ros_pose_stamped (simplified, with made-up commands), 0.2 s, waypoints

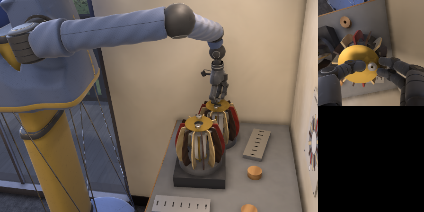R 767 162 222, 0 0 -100, 37 93 0, 28, tips 0 -24 158, 15 28 160, -15 25 160. Base. Camera 780 -1311 1071, -19 84 -51, 98 16 -10
pose: {position: {x: 0.7668, y: 0.1624, z: 0.2223}, orientation: {x: 0.189, y: 0.982, z: 0.001, w: 0.001}}
gripper: {position: 0.0282}
thumb: {thumb_x: 0.0000, thumb_y: -0.0242, thumb_z: 0.1583}
index: {index_x: 0.0152, index_y: 0.0278, index_z: 0.1603}
middle: {middle_x: -0.0152, middle_y: 0.0253, middle_z: 0.1602}
base: {forward: 0.0000, left: 0.0000, turn_left: 0.000}

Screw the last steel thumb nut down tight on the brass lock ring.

pose: {position: {x: 0.7689, y: 0.1616, z: 0.2230}, orientation: {x: -0.009, y: 1.000, z: 0.001, w: 0.000}}
gripper: {position: 0.0252}
thumb: {thumb_x: 0.0000, thumb_y: -0.0246, thumb_z: 0.1579}
index: {index_x: 0.0152, index_y: 0.0236, index_z: 0.1598}
middle: {middle_x: -0.0152, middle_y: 0.0233, middle_z: 0.1601}
base: {forward: 0.0000, left: 0.0001, turn_left: 0.001}
